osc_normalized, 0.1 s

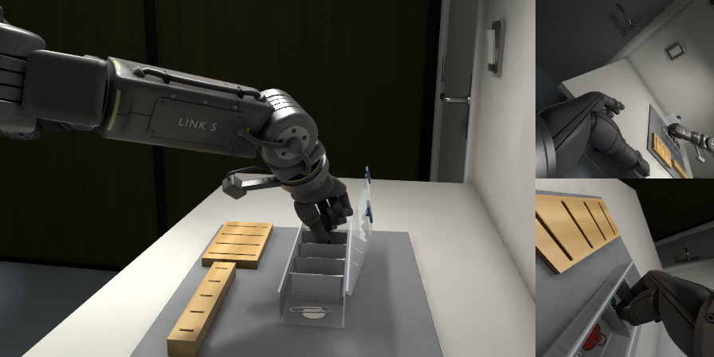R 671 -112 31, 37 -10 -92, 10 99 -7, 0, tips 12 33 104, 14 41 104, 5 37 57, -8 35 51, -18 34 47. L 399 286 128, 34 -94 -8, -85 -34 41, 81, tips 13 10 103, 18 -89 104, 3 -89 105, -11 -90 102, -24 -88 86. Base. Camera 641 -791 302, -7 97 -25, 100 7 -1

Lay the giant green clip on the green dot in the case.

[0.001, 0.001, 0.013, 0.000, 0.000, 0.000, 0.99, 0.000, -0.006, 0.001, 0.000, 0.010, -0.001, 0.000, 0.000, 0.000, 0.000, 0.000, 0.000, 0.000, 0.000, 0.000, 0.000, 0.000, 0.000, 0.000, 0.000, 0.000, -1.00, 0.000, 0.000, 0.000, 0.000, 0.000, 0.000, 0.000, 0.000, 0.000, 0.000, 0.000, 0.000, 0.000, 0.000, 0.000, 0.000, 0.000, 0.000]
